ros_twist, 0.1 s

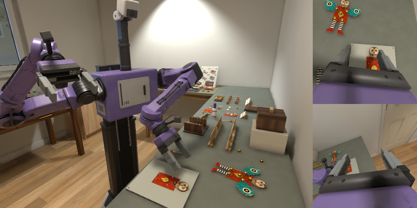R 430 -371 383, 87 12 -48, 13 -99 -1, 94. L 533 -70 82, 66 17 -73, 25 -97 1, 79. Base. Camera 897 -481 472, -74 60 -29, 64 77 -4

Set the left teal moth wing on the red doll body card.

right_twist: {linear: {x: 0.000, y: 0.000, z: 0.000}, angular: {x: 0.00, y: 0.00, z: 0.00}}
right_gripper: {position: 0.094}
left_twist: {linear: {x: -0.164, y: 0.168, z: 0.011}, angular: {x: 0.03, y: 0.05, z: 0.26}}
left_gripper: {position: 0.079}
cmd_vel: {linear: {x: 0.000, y: 0.000}, angular: {z: 0.00}}
